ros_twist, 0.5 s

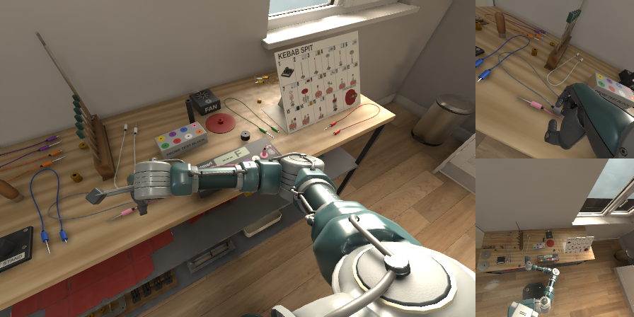R 525 43 48, -2 27 -96, 100 0 -2, 16, tips 17 26 106, 17 68 108, 7 44 75, -10 40 66, -22 39 60. Base. Camera 121 -42 594, 56 -33 -76, -51 -86 0

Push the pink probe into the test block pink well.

twist: {linear: {x: -0.001, y: 0.023, z: -0.034}, angular: {x: 0.12, y: 0.00, z: 0.02}}
gripper: {position: 0.016}
thumb: {thumb_x: 0.000, thumb_y: 0.000, thumb_z: 0.000}
index: {index_x: 0.000, index_y: 0.000, index_z: 0.000}
middle: {middle_x: 0.000, middle_y: 0.000, middle_z: 0.000}
ring: {ring_x: 0.000, ring_y: 0.000, ring_z: 0.000}
little: {little_x: 0.000, little_y: 0.000, little_z: 0.000}
cmd_vel: {linear: {x: 0.000, y: 0.000}, angular: {z: 0.000}}
